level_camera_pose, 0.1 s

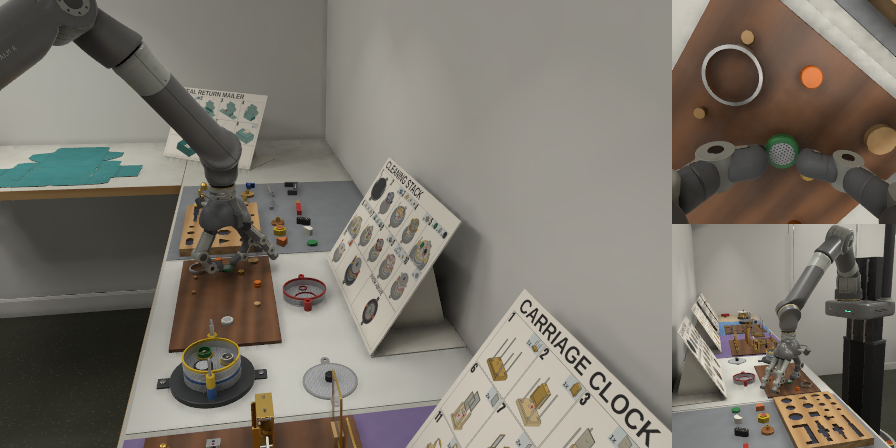R -243 586 1146, 0 100 0, 72 0 70, 20, tips 0 -24 158, 30 115 164, 0 19 160, -30 115 165. Base. Camera 613, 1 38 92, 100 -2 0
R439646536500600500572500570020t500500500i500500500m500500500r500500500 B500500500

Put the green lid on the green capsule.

R439638531500600500572500570005t500504498i500492505m500494498r500492505
